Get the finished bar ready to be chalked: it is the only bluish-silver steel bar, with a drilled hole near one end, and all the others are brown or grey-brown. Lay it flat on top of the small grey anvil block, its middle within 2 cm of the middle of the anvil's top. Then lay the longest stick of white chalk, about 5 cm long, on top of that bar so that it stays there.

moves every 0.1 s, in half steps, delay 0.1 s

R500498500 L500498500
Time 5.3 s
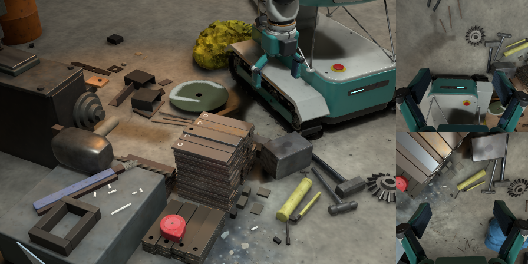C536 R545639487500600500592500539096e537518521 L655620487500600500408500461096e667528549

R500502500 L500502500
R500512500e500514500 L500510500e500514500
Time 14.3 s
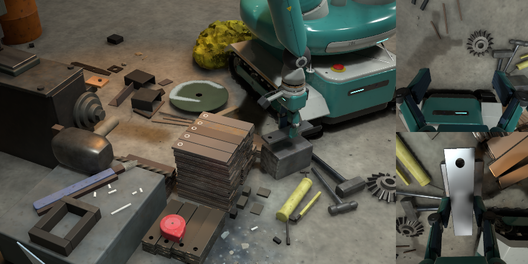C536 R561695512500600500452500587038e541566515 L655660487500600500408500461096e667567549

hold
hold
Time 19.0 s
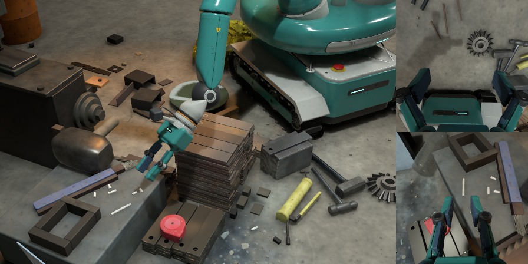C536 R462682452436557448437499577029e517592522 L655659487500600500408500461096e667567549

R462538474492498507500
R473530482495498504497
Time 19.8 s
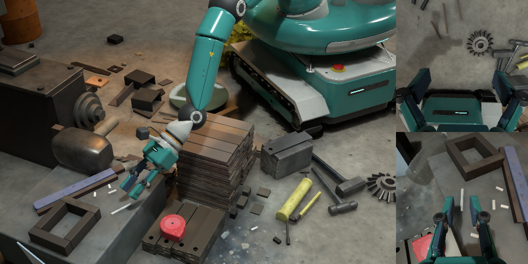C536 R456689447435553446436500577026e517605522 L655659487500600500408500461096e667567549

hold
hold
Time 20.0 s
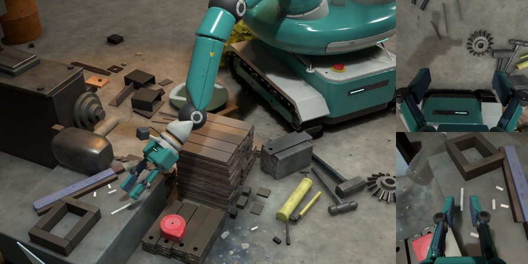C536 R456689447435553446436500577026e517605522 L655659487500600500408500461096e667567549

R490508490
R482520483
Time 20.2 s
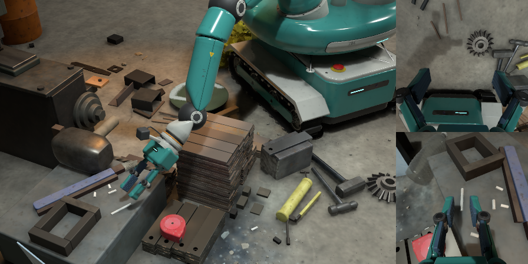C536 R455689446435553446436500577026e517607522 L655659487500600500408500461096e667567549

R485528487500498500500
R490524490
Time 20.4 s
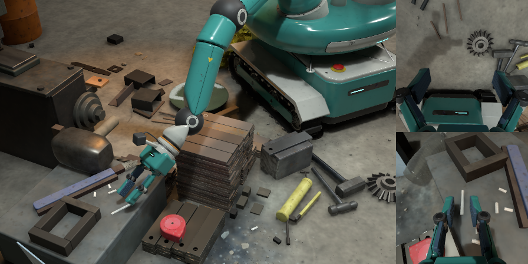C536 R453693445435553446436500576026e518614523 L655659487500600500408500461096e667567549

R494518494
R499512497500500500474
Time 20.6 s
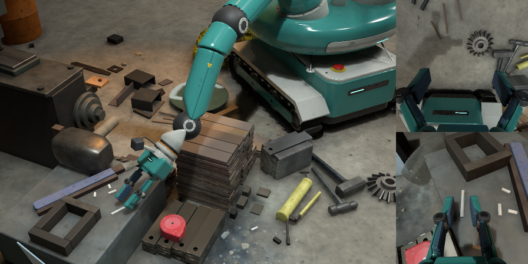C536 R453695444435553445435500576026e519617523 L655659487500600500408500461096e667567549

R500506500
R502504501
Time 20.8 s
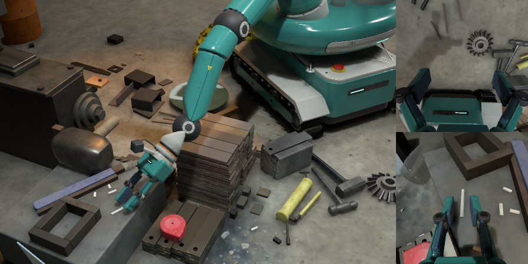C536 R452696444435553446435500576026e520620524 L655659487500600500408500461096e667567549

R500500500
hold
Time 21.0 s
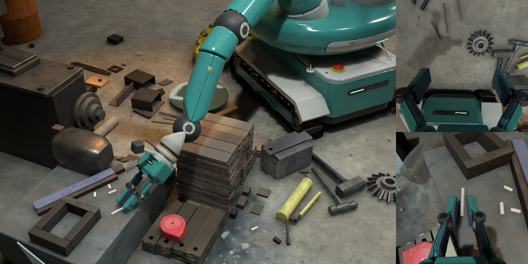C536 R453696444435553445435500576009e520620524 L655659487500600500408500461096e667567549

hold
hold
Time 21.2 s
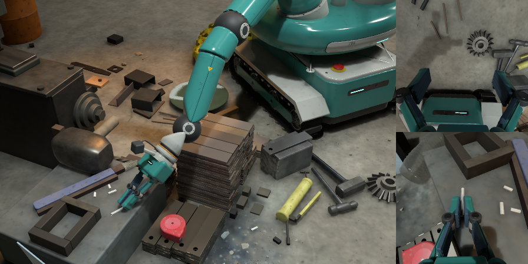C536 R452696444435553445435500576005e520621524 L655659487500600500408500461096e667567549

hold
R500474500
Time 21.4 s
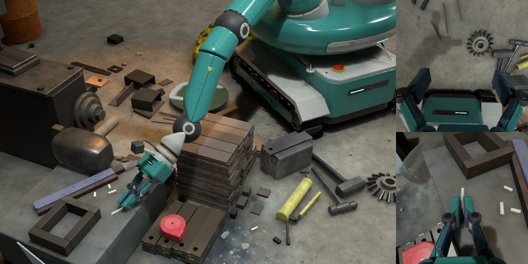C536 R452696444435553445435500576005e520621524 L655659487500600500408500461096e667567549

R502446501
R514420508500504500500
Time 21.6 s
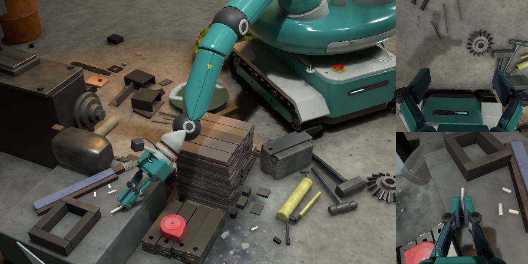C536 R452693444435553445435500576005e519618523 L655660487500600500408500461096e667567549

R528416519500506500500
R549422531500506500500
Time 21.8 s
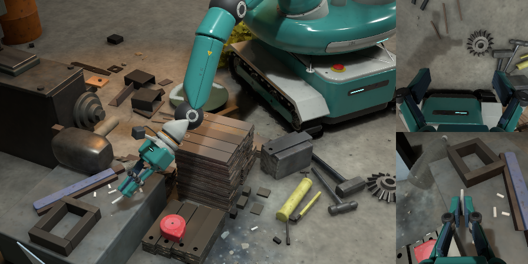C536 R455684445434553446436500577006e517606522 L655660487500600500408500461096e667567549

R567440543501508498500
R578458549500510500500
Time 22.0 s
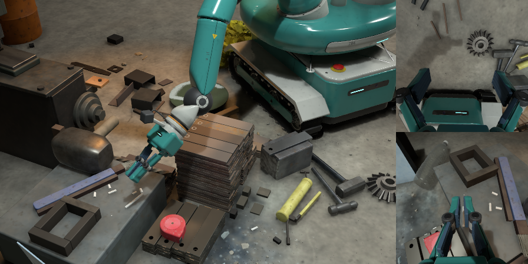C536 R461676449433553447438500579002e517592522 L655660487500600500408500461096e667567549

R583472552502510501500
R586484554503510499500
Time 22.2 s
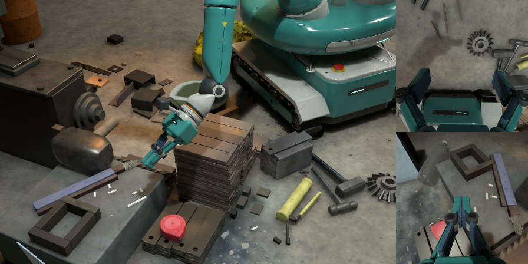C536 R473671456431553450441500581000e521579521 L655660487500600500408500461096e667567549

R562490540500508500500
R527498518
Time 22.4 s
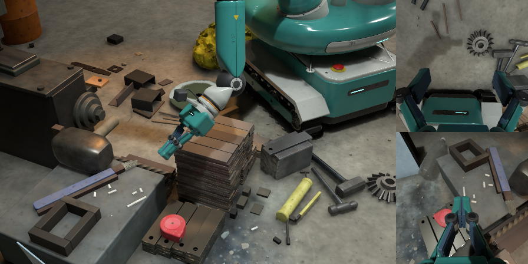C536 R480670461430553452444500583000e523575521 L655659487500600500408500461096e667567549

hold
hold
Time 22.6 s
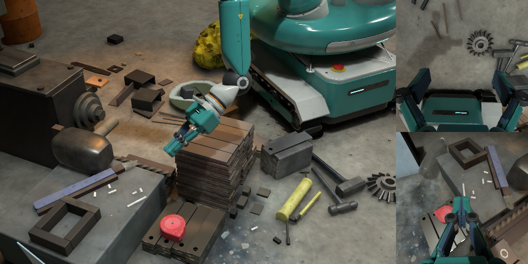C536 R481670462430553452444500583000e523575521 L655660487500600500408500461096e667567549

R484512491502498497510
R467530481504496493521
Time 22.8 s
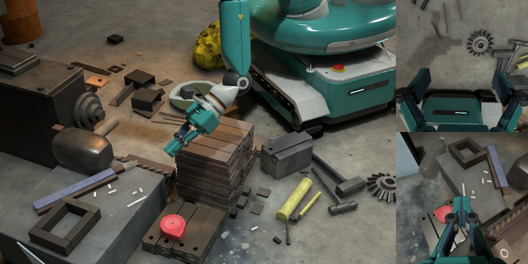C536 R479671461430554452444500583000e523576521 L655659487500600500408500461096e667567549

R453546473509496489500
R447554467511494485525
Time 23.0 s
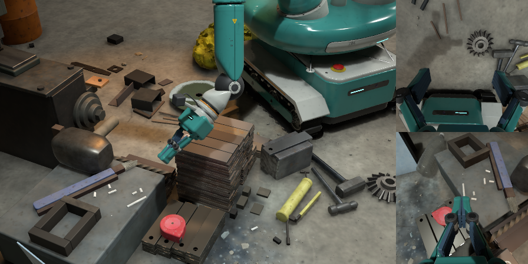C536 R474677458433558453443500582006e521581521 L655659487500600500408500461096e667567549

R448552470510494487500
R455544474509496489500
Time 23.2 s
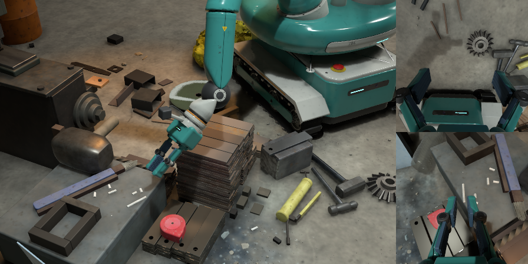C536 R470681455437562454441500581024e520584521 L655659487500600500408500461096e667567549

R465534477505496491500
R473526482503498495500
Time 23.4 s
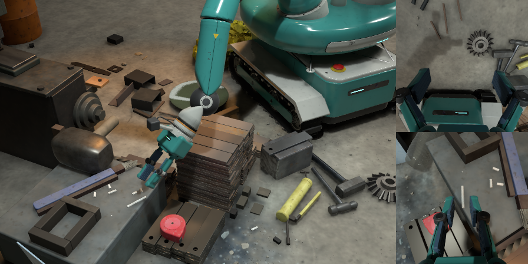C536 R464687452440566455440500580025e518594521 L655659487500600500408500461096e667567549

R485514489
hold
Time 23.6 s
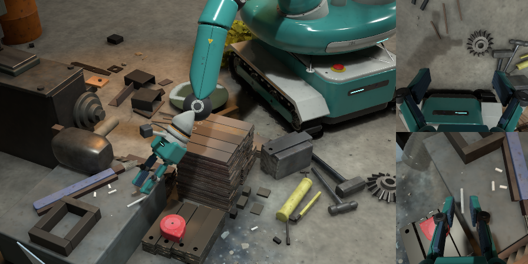C536 R462689451441567455440500580025e518596521 L655659487500600500408500461096e667567549

hold
hold
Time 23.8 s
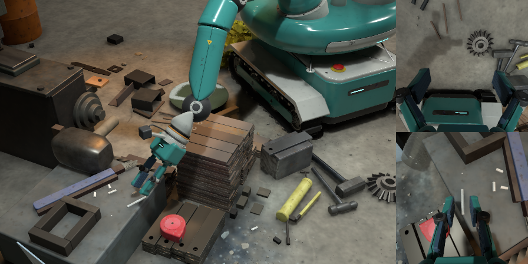C536 R462689450441567455440500580025e518597521 L655659487500600500408500461096e667567549

hold
hold
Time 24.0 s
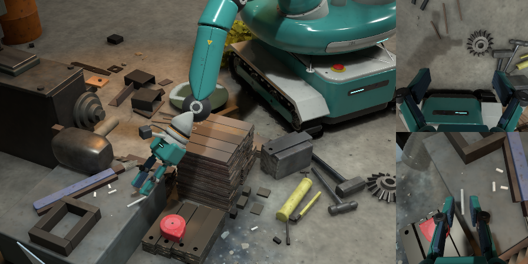C536 R462689451441567455440500580025e518597521 L655659487500600500408500461096e667567549

R490508494
R482520487500500500497
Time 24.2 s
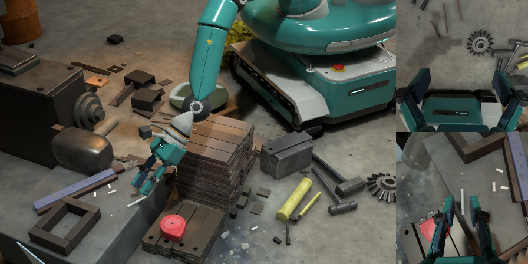C536 R462689450441567455440500580025e518597521 L655659487500600500408500461096e667567549

R484528488
R487526490
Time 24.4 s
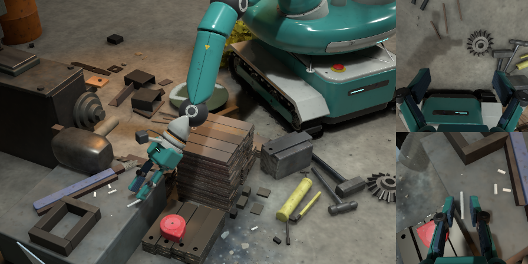C536 R460692449441567455440500580025e518602521 L655660487500600500408500461096e667567549

R492520493
R499514497
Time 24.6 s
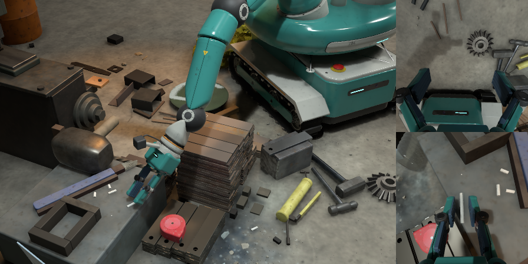C536 R458696448441567455440500580022e519609521 L655660487500600500408500461096e667567549

R500506500
R500504500500500500478
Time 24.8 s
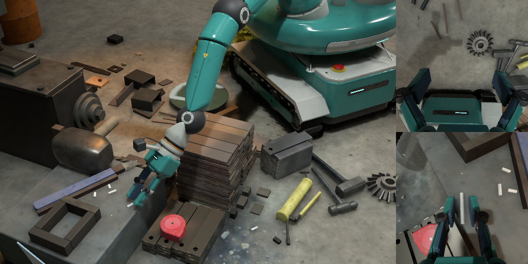C536 R458696448441567455440500580022e519610521 L655659487500600500408500461096e667567549

hold
hold
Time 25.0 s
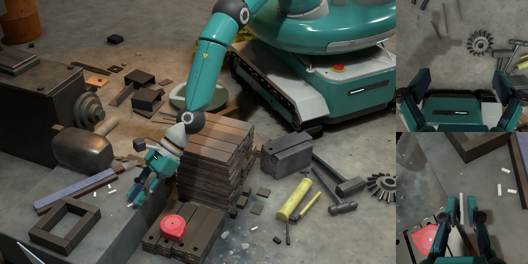C536 R458696448440567455440500580007e519610521 L655659487500600500408500461096e667567549

hold
R502504501
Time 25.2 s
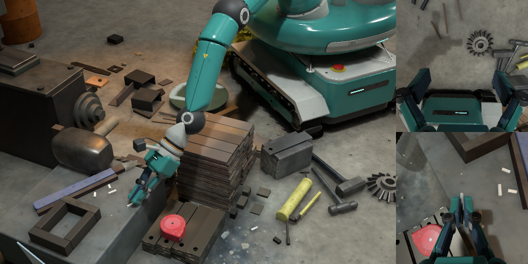C536 R458696448440567455440500580005e519610521 L655659487500600500408500461096e667567549

hold
hold
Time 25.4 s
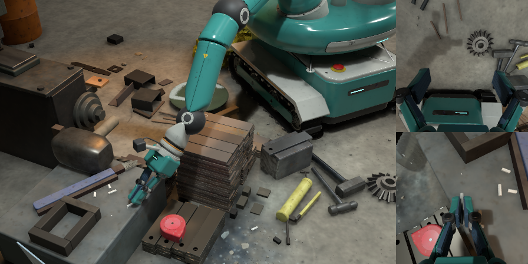C536 R458696448440567455440500580005e519610521 L655659487500600500408500461096e667567549

hold
R502478501
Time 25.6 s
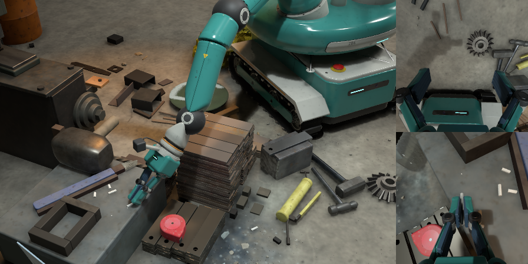C536 R458696448440567455440500580005e519610521 L655659487500600500408500461096e667567549

R503450502
R514422508500504500500
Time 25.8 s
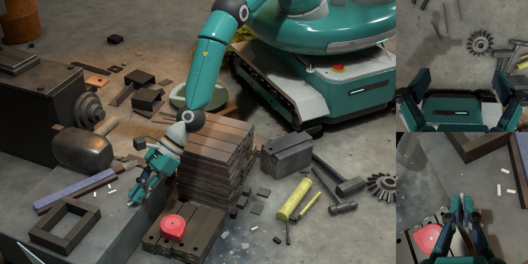C536 R458693448441567455440500580005e519608521 L655660487500600500408500461096e667567549

R530416520500506500500
R550422533500506500500
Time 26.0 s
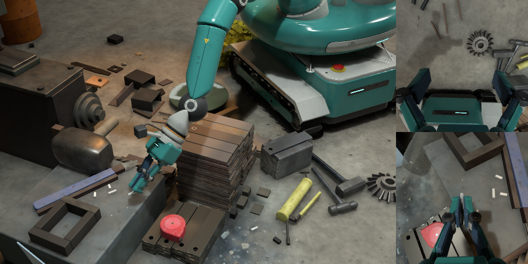C536 R462682450440566456441500581005e518592521 L655659487500600500408500461096e667567549

R568438546501508498500
R578456552503510499500
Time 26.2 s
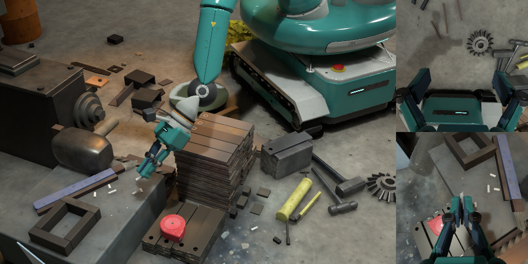C536 R469675455439567457444501583005e519580522 L655659487500600500408500461096e667567549

R585472553502510501500
R588484555502510501500
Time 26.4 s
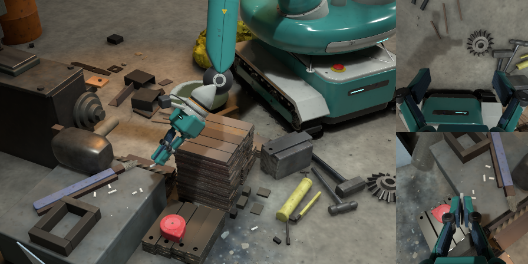C536 R476672459438567459446500584005e521576522 L655659487500600500408500461096e667567549

R589490558500510500500
R589494558500510500500
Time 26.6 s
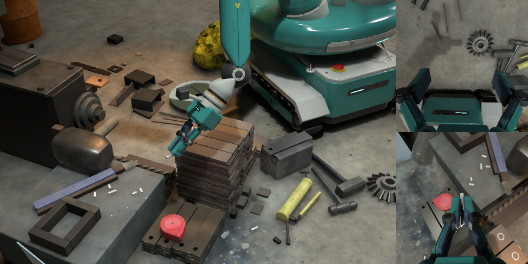C536 R489671467436567462449501586005e526568522 L655659487500600500408500461096e667567549

R590498556500510500500
R590500556503510499500
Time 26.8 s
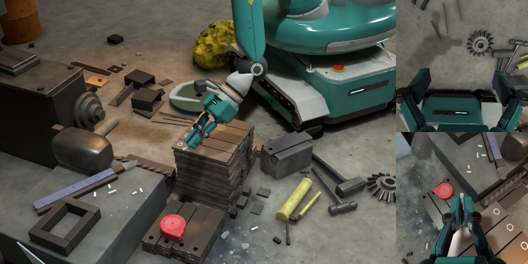C536 R499671473435567464452501588005e530565521 L655659487500600500408500461096e667567549

R589498558502512501500
R589498558500512500500
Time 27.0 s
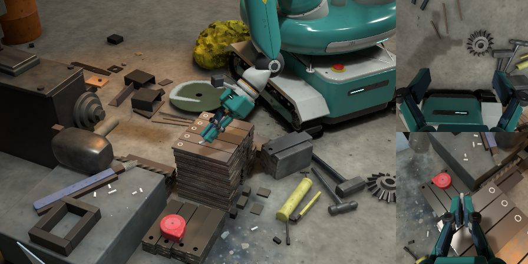C536 R506670478434567466455500589005e532564520 L655659487500600500408500461096e667567549

R589502558500510500500
R589506558502510501500
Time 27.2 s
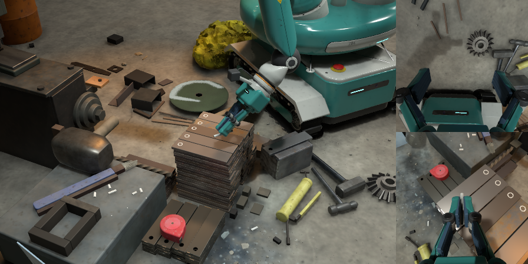C536 R516670484433567469458501591005e537563518 L655659487500600500408500461096e667567549

R589510558502510501500
R588514555500510500500
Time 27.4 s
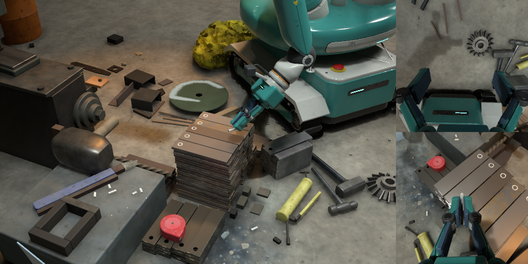C536 R528672492431567472463500593005e548564514 L655660487500600500408500461096e667567549

R588520555500510500500
R585530556501510498500
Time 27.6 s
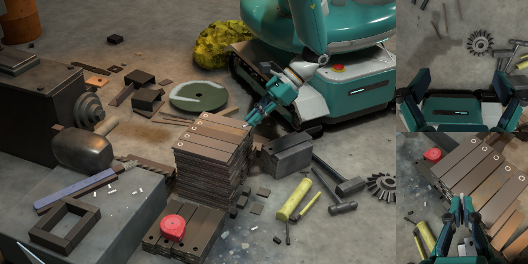C536 R536673496430567474465501594005e552565512 L655659487500600500408500461096e667567549

R582538554501510498500
R576548548502508501500
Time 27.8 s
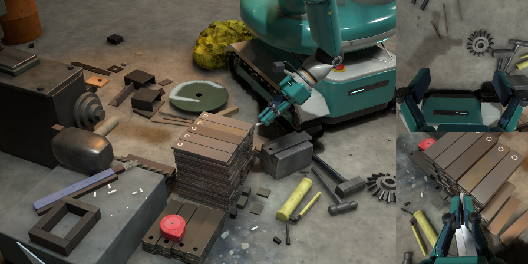C536 R548678504429567477469501595005e566571509 L655659487500600500408500461096e667567549

R569554544502508501500
R557556537501506498500
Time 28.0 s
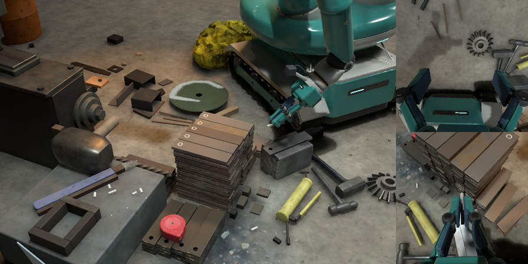C536 R554683508428566479471500596005e571575508 L655659487500600500408500461096e667567549

R546554529501504498500
R534546522
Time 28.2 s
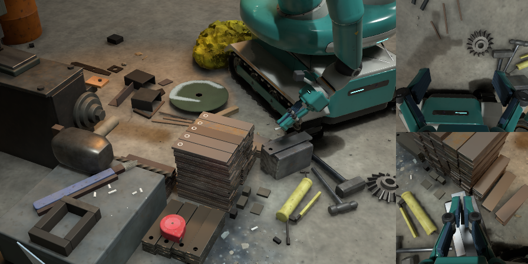C536 R561691512428567481474500597005e582585507 L655659487500600500408500461096e667567549

R524534514500502500500
R512518507
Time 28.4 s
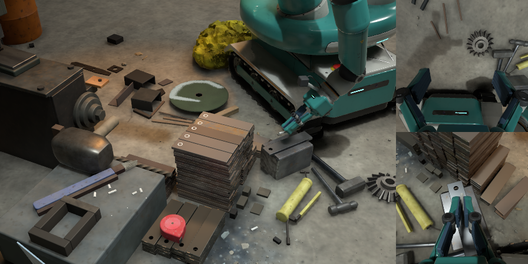C536 R564695514428566481475500597005e585589507 L655659487500600500408500461096e667567549

hold
R500498500
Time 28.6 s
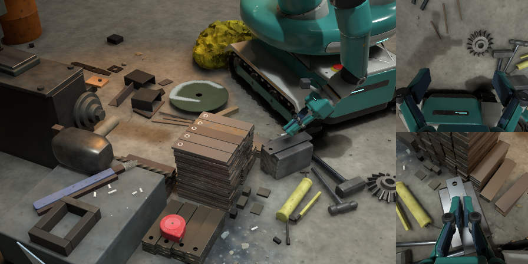C536 R564696514428566481475500597005e586590507 L655659487500600500408500461096e667567549

hold
R500502500
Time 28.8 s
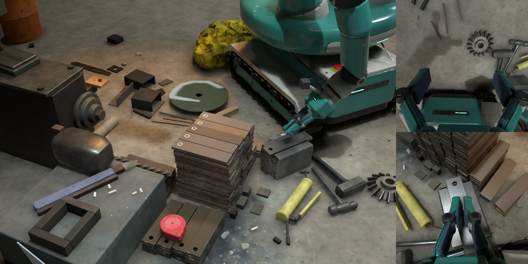C536 R564696514428567481475500597005e586590507 L655659487500600500408500461096e667567549

R498518499
R497532498
